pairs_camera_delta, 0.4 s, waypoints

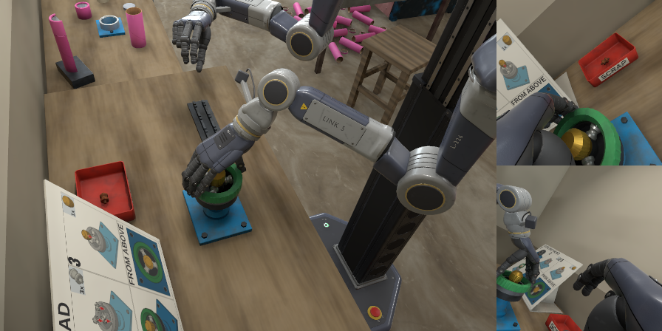R -126 -244 942, -10 100 -1, -18 -3 -98, 54, tips 15 12 125, 24 81 125, 6 82 125, -10 40 66, -22 39 59. L -67 21 826, -5 65 75, 92 -26 29, 96, tips 16 12 123, 21 -106 124, 4 -106 125, -13 -102 122, -28 -100 105. Base. Camera 761, 6 -66 -75

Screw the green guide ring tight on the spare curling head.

R: position x=+0 y=+0 z=+0 grip=+1 thumb thumb_x=+0 thumb_y=-1 thumb_z=+0 index index_x=+0 index_y=+0 index_z=+0 ring ring_x=+0 ring_y=+0 ring_z=+0 little little_x=+0 little_y=+0 little_z=+0 | L: position x=+2 y=+2 z=+1 rotation rx=-2.7 ry=+28.0 rz=+32.8 grip=-9 thumb thumb_x=-2 thumb_y=-29 thumb_z=+3 index index_x=+0 index_y=+19 index_z=+4 middle middle_x=+0 middle_y=+9 middle_z=+1 ring ring_x=+1 ring_y=+5 ring_z=+1 little little_x=+0 little_y=-1 little_z=+0 | base forward=+0 left=+0 turn_left=+0.0
